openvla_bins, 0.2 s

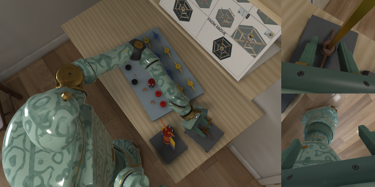R 0 321 841, 11 39 92, 10 91 -40, 110. L 294 168 1128, 66 62 42, -57 78 -26, 38. Base. Camera 1187, -11 -38 -92

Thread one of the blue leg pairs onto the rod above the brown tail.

128 128 128 128 128 128 255 119 119 126 128 128 128 89 128 128 128
